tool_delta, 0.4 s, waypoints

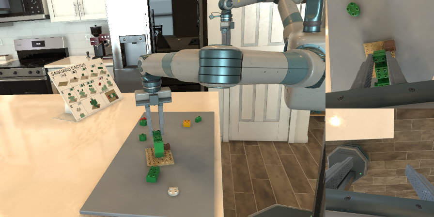R 358 260 1628, 0 100 0, 36 0 93, 128. L -56 438 937, 0 100 0, 99 0 13, 30. Base. Camera 537, -2 35 94, 100 7 0

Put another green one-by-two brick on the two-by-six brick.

R500500500 L499500506500500500470 B500500500
